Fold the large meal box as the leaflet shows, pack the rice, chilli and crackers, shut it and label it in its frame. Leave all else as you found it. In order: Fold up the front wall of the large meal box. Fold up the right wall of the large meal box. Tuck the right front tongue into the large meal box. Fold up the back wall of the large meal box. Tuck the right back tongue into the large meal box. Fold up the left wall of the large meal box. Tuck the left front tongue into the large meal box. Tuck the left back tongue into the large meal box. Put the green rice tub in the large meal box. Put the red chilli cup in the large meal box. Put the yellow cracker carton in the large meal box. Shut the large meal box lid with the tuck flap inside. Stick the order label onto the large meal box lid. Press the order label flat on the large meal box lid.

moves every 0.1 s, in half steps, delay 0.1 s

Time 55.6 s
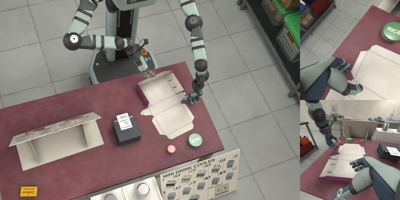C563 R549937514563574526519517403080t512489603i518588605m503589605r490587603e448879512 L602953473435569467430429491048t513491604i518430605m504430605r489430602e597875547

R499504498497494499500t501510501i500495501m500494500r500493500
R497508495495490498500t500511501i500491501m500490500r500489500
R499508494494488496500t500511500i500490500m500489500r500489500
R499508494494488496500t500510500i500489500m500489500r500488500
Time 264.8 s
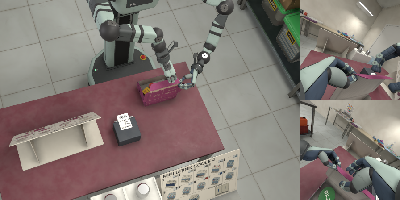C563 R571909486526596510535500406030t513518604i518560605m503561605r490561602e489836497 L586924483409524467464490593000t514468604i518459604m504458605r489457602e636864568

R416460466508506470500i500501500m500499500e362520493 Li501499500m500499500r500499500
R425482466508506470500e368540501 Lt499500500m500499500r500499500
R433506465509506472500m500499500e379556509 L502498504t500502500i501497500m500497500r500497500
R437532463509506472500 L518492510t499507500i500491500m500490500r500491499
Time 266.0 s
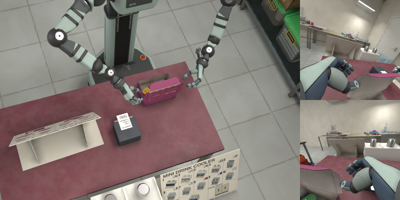C563 R533925464577561516521499402028t512519604i518560605m503560605r489560602e432865505 L595924487418543462456495590028t513481604i518441605m503440605r490440602e640855575

L506508508507490468500
L503504505504494480500
hold
hold
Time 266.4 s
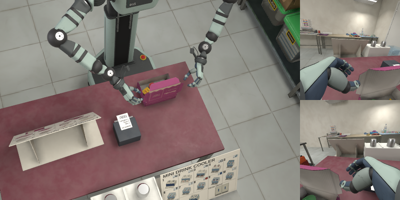C563 R533925464578561516521499402028t512519604i518560605m503560605r489560602e432865505 L597926488431560460450501587028t513481604i518440605m503440605r490440602e639850574

hold
hold
hold
L502498504
R502498504 L503498505
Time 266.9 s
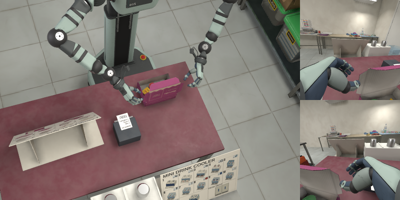C563 R533925464578561516521499402028t512519604i518560605m503560605r489560602e432865505 L597926488431561460450501587028t513481604i518440605m503440605r490440602e639850574

hold
hold
hold
R513508509499506498500t500503500i500498500m500497500r500497500 L483508497500496500500t500498500i500503500m500502500r500503500
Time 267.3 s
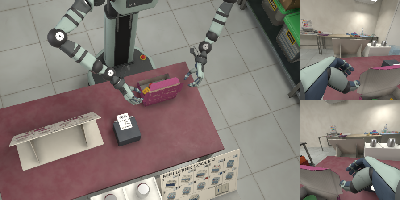C563 R533925464578561516521499402028t512519604i518560605m503560605r489560602e432865505 L598926488431560460450501587028t513481604i518440605m503440605r490440602e640850575

R528518518501510497500i500499500m500499500 L470516492500492500500t500497500i500502500m500500501
R536522521502510499500t501512497i500494499m500497499 L463522491500490500500t501488498i500506499m500503500
R533520518502510499500t500501500i500499500m500498500 L466520489500490500500t500499500i500501500m500502500r500502500
R519512513499510498500t500503500i500497500m500496500r500496500 L478512495498492501500t500498501i500504501m500505500r500505500
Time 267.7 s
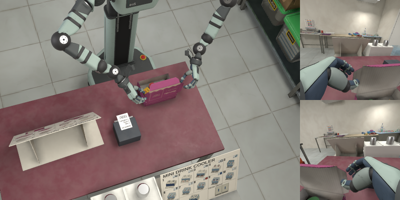C563 R539929467579560511514499401019t513525603i518556605m503558605r489557602e437868503 L592930486434561456445501584019t513475603i518444605m503442605r490442602e638852570

R506504508499508498500i500498501 L492504502498494501500t499500501i500503501m500505500
R501498506500506500500t500502501m500496501r500496500 L498498505500494500500i500504500r500505500
R500498504500504500500i500496500m500496500r500496500 L498498505501494502500t500496500i500506500m500505500r500505500
R499498503500504500500t500503500i500495500m500495500r500496500 L499498503501494502500t500496500i500506500m500505500r500505500
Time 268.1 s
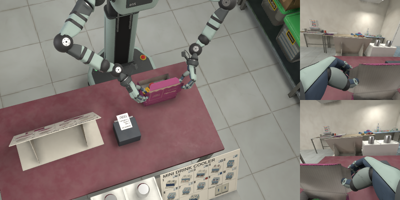C563 R541930468580560506509499400015t513526604i518554605m503553605r489553602e439870502 L590931486436560452441501580014t512474604i518448606m503448605r490448602e636854568

R498500501502506499500t500504500i500495500m500495500r500496500 L499500503500494500500t500496500i500506500m500505500r500505500
R499498503502506499500t500505500i500495500m500495500r500496500 L499498503500494500500t500496500i500507500m500505500r500505500
R498498505500508500500i500495500m500495500r500496500 L498498505501494502500t500496500i500506499m500505500r500505500
R499498507502514499500t500504500i500495500m500495500r500495500 L496498506501486502500t500496500i500505499m500505500r500500499
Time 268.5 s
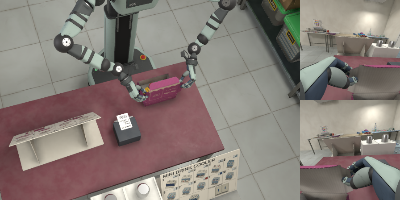C563 R541930468580559504505500400006t513530604i518548605m503548605r489549602e439871502 L590931486438560450437500578004t513470604i518454606m503453605r490453602e636854568

R499500507503522497500t500505500i500495500m500495500r500495500 L494500507501478502500t500495500m500505500r500499500
R500500509503528497500t500503499m500499499r500499500e513524500 L494500505500472504500t501493498i499504499m500502499r500501499
R500500509505532496500t501513495i499493497m500497498r501498499 L494500505501468506500t502483493i499510496m501505497
R502500510505536497500t503523489i499489494m500494496r501496498 L492500506501466506500t504475486i498516492m501508494r500504499
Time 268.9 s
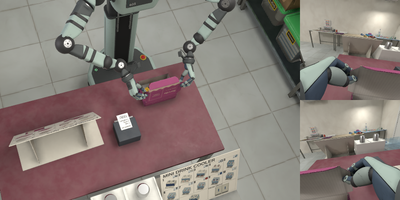C563 R541930469581558491487502401000t513531605i518543606m503545606r489546603e440873502 L590931487446558440425498566000t512468605i517458605m503455606r489454602e636856567

R502500510505536497500t503526487i499488493m501492496 L492500506501464506500t504475487e490524483
R502500510505536496500t503524488m501492496 L492500506501464506500t504474487i498516492m500510495e491532491
R502500510505536496500t503524488i499487494m501491496 L490500507501464506500r501503499
R504500509504536494500m500492496 L489500505500464504500m501509496
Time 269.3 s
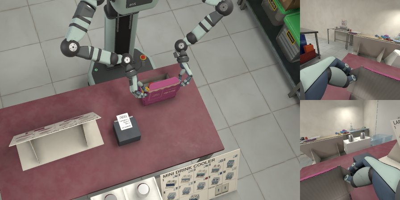C563 R541930470577557472462506408000t513534604i518542604m504544605r489546602e446878501 L589931487461557428410494544000t512466604i518459605m503455605r489454602e634860564

R504500509504536494500 L488500503498464505500
R505500511505536496500 L490500502499466507500
R505500511503534497500t502519491i499490495m500494497r500498499 L493498503499468507500t503481491i499513494m500507497r500502499
R502502510500524500500t501507498i500496499m500498500r500499500 L498500505498476501500t501493498i500505498m499502499r500501500
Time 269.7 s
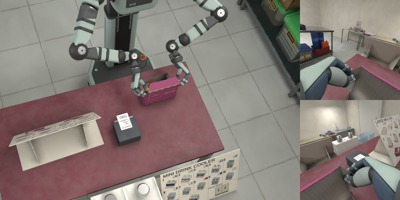C563 R541930470569556454439510422000t513534604i517542605m503544605r490545601e456882499 L588931488479556420402491519000t512466604i517459605m505456605r490455602e632876566

R496502506495514504500t500499500i501500500m501500500r500501500 L503500505497484495500t499500500i500499500m499500500r500499500
R490502502494510505500i501501500m500501500 L506500508498490492500t500500499m500499500
R487502501494508507500m500501500r500502500 L506500508500492491500t500499499i500498500r500499500
R488502503494508507500t500501499i500502500m500502500 L507502510500492491500t500499499i500498500m500499499r500499500
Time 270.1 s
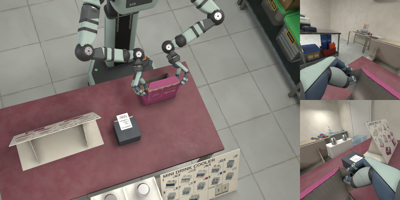C563 R540930471562555444430506428001t513530605i518543605m503545605r489546602e463880498 L589931489490556417400495508001t512470605i517458605m504454606r490454602e629882565

R486502502494508505500t500500499i500504500m500503499r500503500 L510504513501492493500t501500499i500496500m500498499r500496500
R475502498495506504500t500496499i500508500m501508499r500507500 L521504517500494496500t501504499i500491500m499493499r500493500
R464504494t500493499i500509500m500510499r500507500 L528504518t501508500i500489500m500492500r500492500
R467504485t500494500i500508501m500507500 L531502510499498498500t500506500r500495500
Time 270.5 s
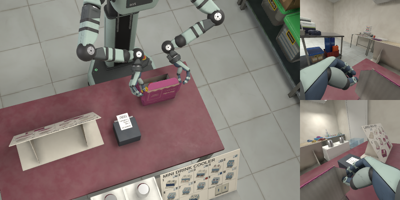C563 R536931470557556440427501432008t513528604i517548604m504551605r489551602e465878497 L593932491497556417400499503008t512472604i517452605m503450605r490449602e628882564

R474506477t500497501m500502501 L534504498
R488506468 L532506483t500500501
R499504465r500501500 L523504474
R503502477 L511502482
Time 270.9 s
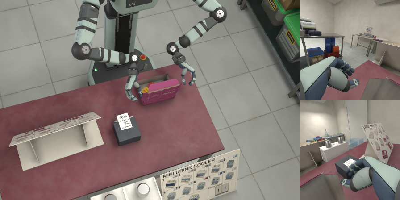C563 R532932464557556440427501432018t513524605i518554605m504555605r489554602e460878497 L599933489498556417400500503019t512476604i517445605m504445605r490446602e631879566

hold
hold
L499498503
L498500501
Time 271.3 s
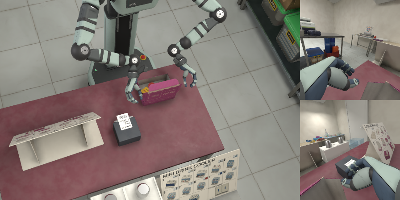C563 R532933462557556440427501432018t513524605i518554605m504555606r489555602e459879498 L600933488498556417400500503018t512476605i517445605m504445605r490446602e631879566

R503500501503502501500 L490500492503500501500
R504500500505504502500 L482500484506500504500
R505500502505502502500 L478500486505498502500
R508500507503502503500 L479498492503498501500
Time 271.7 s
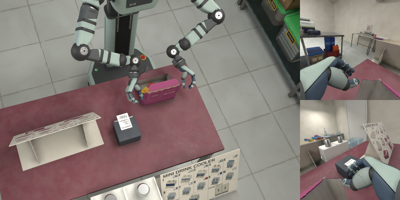C563 R533933462555558440426502433018t513524605i518554605m504555606r489555602e458882499 L598934485497558419400498502018t512476605i517445605m504445605r490446602e630883567

R509498511 L479498498
R513498514500500500500 L481498502t500501500
R515498513 L481498502t500502500
R515498513 L480500500t500503500
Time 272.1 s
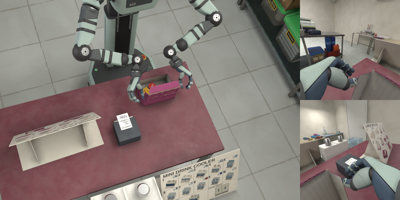C563 R535933464555559441426502433016t513525604i518554605m504555606r489555602e460884499 L594933485497559419400498502016t513474604i517445605m504445605r490446602e627886566

R515500513t500498500 L479500498
R514500511 L481500498t500504500
hold
L497498503
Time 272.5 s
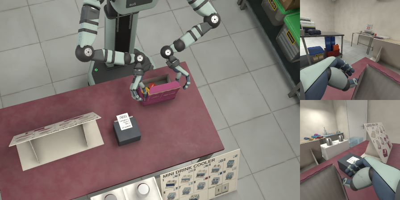C563 R538933466555559441426502433015t513527604i518554605m504555606r489555602e463884499 L590933484497559419400498502016t513474604i517445605m504445605r490446602e625887564

R485498500t499496501 L511498510t500505501
R470498496t499494501i500502500m500501500r500501500 L525498517500502500500t500508501i500498500m500498500r500497500
R466498494500494500500t500493501i500503500m500503500r500503500 L530498517500506500500t500507501i500497500m500497500
R472498495500486500500t500494500i500503500 L524498513500512500500t500504500
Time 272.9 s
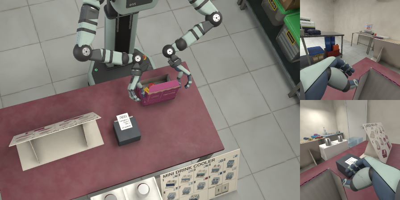C563 R534933465555559441426502433019t512523605i518555605m504555606r489555602e461883499 L594933486496559419400498503022t512479604i517444605m504444605r490444602e627886565

R484498499500476500500t501498500 L512498508502524499500t500499500
R496496500500468500500t500501500 L503496501502532499500
R500496500500464500500 L497496499502536499500
R502496499500462500500t500502500e448496517 L498498501502538499500
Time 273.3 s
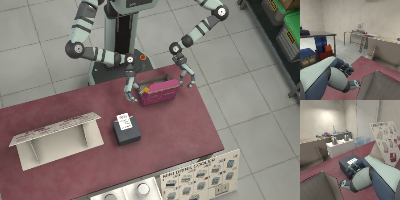C563 R532932465565559453440502420025t512520605i518557605m504557606r489558602e452878499 L596933487481560422402498522025t512480605i517442605m504442605r490443602e633875567

R502496499500462500500 L500498500503538501500e499408478
R500496500500462500500 L502498499503538501500
R502496499501462502500 L502496499500538500500
R504496500501462502500 L500498500500538500500
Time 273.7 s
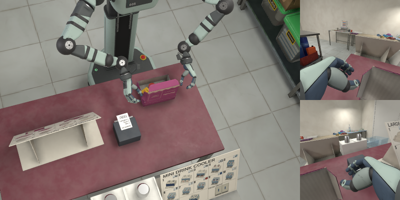C563 R533932465576560476469502405024t512521605i518557605m504558606r489558602e440875503 L595932486457560433415497552024t513479605i517442605m504442605r490443602e633855563

R504496500500462500500 L500496500500538500500
R504496498500460500500 L501496497500538500500
R504494498500460500500 L498496496500538500500
R504496498500462500500e490488502 L497496497502538499500
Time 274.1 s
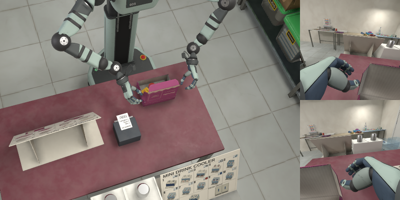C563 R534931465579561497494503400024t512521605i518557605m504558606r489558602e436871504 L594932486442561446430497572024t513479605i517442605m504442605r490443602e635852565

R504496498500462500500 L497496497502538499500
R504496500501462502500 L498496496500538500500
R506494499501462502500 L498498496500538500500
R506496499500462500500 L497496497500538500500
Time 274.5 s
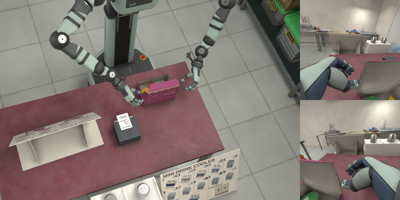C563 R535931465577561519522503403024t512521605i518557605m504558606r489558602e435868504 L593932485429561465453497588024t513479605i517442605m504442605r490443602e635850566

R506496499500462500500 L496496495500538500500
R504496500500462500500 L496496495502538499500
R506494499500462500500 L496496495502538499500
R507496501501462502500 L497496497500538500500
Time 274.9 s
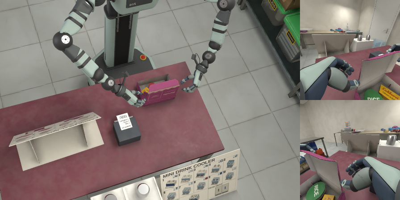C563 R536930465568561540549503413024t512521605i518557605m504558606r489558602e439866501 L592931484422562487480496598024t513479605i517442605m504442605r490443602e633850563

R509496500499462503500 L494496496500538500500
R507496501500462500500 L494496496502536499500
R507496501500462500500 L494496496500538500500
R507496501500462500500 L494496496500538500500
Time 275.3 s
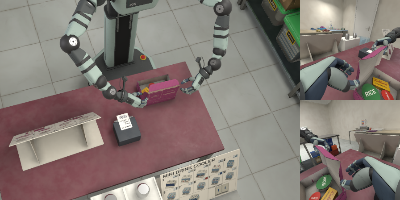C563 R537930465553561558571504430024t512521605i518557605m504558606r489558602e447864498 L591930484422562509508495600024t513479605i517442605m504442605r490443602e629854557

R508496503501462502500 L494496496500538500500
R508496503501464502500 L494496496500536500500
R505496502498478501500 L496498500502522499500
hold
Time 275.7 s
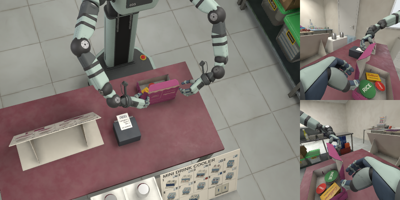C563 R539929465536561570587505451024t512521605i518557605m504558606r489558602e460864494 L590930483427562530534495594024t513479605i517442605m504442605r490443602e624863552

hold
hold
hold
hold
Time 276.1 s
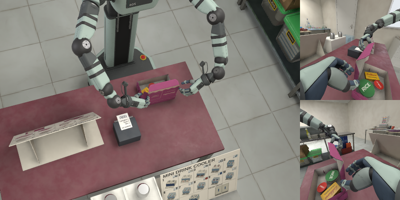C563 R538929465535562570588505452024t512521605i518557605m504558606r489558602e461864494 L590930483428562531535495593024t513479605i517442605m504442605r490443602e623864551

R501500502
R501500502
R499500503
hold
hold
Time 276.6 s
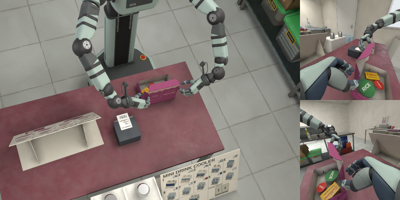C563 R539929465535562570588505452024t512521605i518557605m504558606r489558602e461865494 L590930483427561531535495593024t513479605i517442605m504442605r490443602e623864551

hold
R506498504502502499500 L491498495498506501500
R513496505503504501500 L483498488498510501500
R515498509 L481500491
R512498512 L482498499
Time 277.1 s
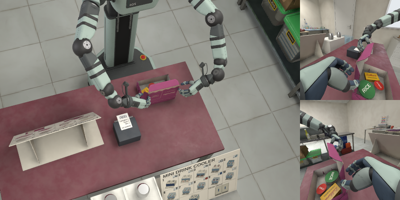C563 R540929465536561571587506451024t512521605i518557605m504558606r489558602e462865494 L589930482428561533539495592024t513479605i517442605m504442605r490443602e620867550

R511498515 L480496505
R513496514 L480496505
R515496513 L481498502t501498500
R514498511 L483498501
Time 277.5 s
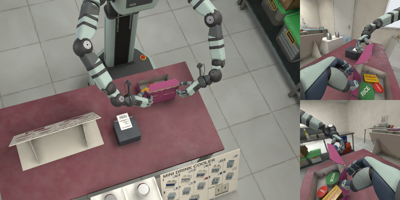C563 R543929467536561571587506451024t512521605i518557605m504558606r489558602e462864494 L585930481429561534539495592025t512480605i517442605m504442605r490443602e620866549

R510498507t501501499 L489498501
Rt502502499 L495498503
Lt502497499
hold
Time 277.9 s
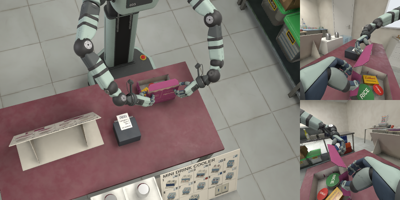C563 R545929468536561571587506451025t511520604i518557605m504558606r489558602e463864494 L583930481429561534539495592025t512480605i517442605m504442605r490443602e619865548

Rt502503500
hold
R499500507497500499500t503502500i500501500 L496498506499502498500r500499500
R495502522489496501500 L489502520492504493500
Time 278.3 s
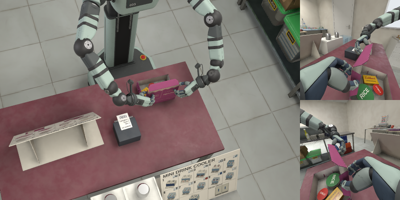C563 R545929468536561571587506451024t512521604i518557605m504558606r489558602e463864494 L583930481429561534539495592024t512479604i517442605m504442605r490443602e619865548

R490506535481494502500t503500500i500502500m500502500r500502500 L483506534485506487500t502500500i500499500m500499500r500498500
R488508541477494502500i500501500e474490501 L481508540484508485500
R491512542477494502500t501499500i500501500e476490505 L481512540483508486500t501502500i500497500m500497500r500497500
R492516539476492500500t501498500i500502500m500502500r500502500 L482516537480506485500t501502500
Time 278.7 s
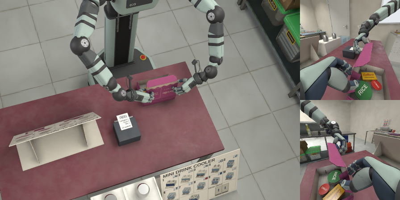C563 R543931474533569564589501454026t514520604i518559605m504559606r489559602e458861494 L581932486435570531543500590025t513479604i517442605m504442605r490441602e620857548

R493520536475492498500t500499500 L485520533480506485500t501503500i500497500
R494522534471494494500t500498500i500502500m500502500r500502500 L486522533474506486500m500499500
R493522532466496489500t499499500i500502500 L487524530468504488500t500502500i500498500m500499500r500499500
R492526530466498487500t499499500 L489526529465504490500
